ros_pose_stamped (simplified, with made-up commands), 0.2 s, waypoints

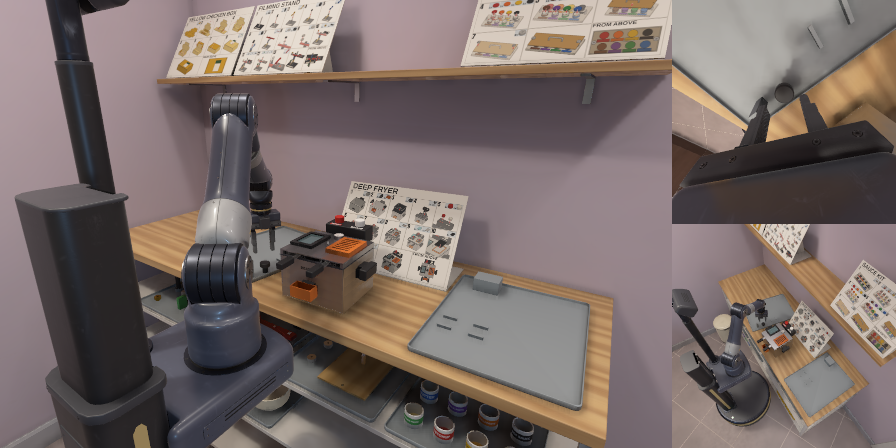R 469 301 91, 0 0 -100, 86 -51 0, 45. Base. Camera -376 -580 563, 78 55 -31, 57 -82 0
pose: {position: {x: 0.4694, y: 0.3006, z: 0.0909}, orientation: {x: 0.868, y: 0.496, z: 0.000, w: 0.002}}
gripper: {position: 0.0455}
base: {forward: 0.0000, left: 0.0000, turn_left: 0.000}

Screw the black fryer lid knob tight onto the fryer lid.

pose: {position: {x: 0.4706, y: 0.3008, z: 0.0527}, orientation: {x: 0.868, y: 0.496, z: 0.000, w: 0.002}}
base: {forward: 0.0000, left: 0.0003, turn_left: 0.000}
